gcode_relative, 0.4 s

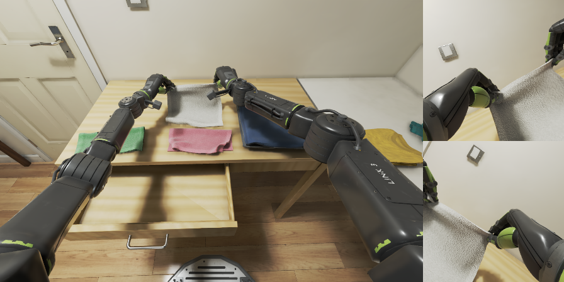R 789 -23 937, 63 24 -74, 72 20 67, 0, tips 16 39 125, 21 53 126, 4 49 126, -13 47 122, -28 49 109. L 791 180 916, 66 -45 -60, -64 9 -77, 0, tips 14 -43 124, 22 -53 126, 1 -50 127, -12 -47 122, -28 -49 110. Base. Head 0 49. Camera 103 1 1344, 66 0 -75, 0 -100 0

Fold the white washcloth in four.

T1 G91 G1 X-5.8 Y-0.4 Z12.1 A-0.1 B1.1 C-0.4 S0.0
T2 G91 G1 X-6.3 Y-0.1 Z12.5 A-1.6 B1.6 C0.3 S0.0
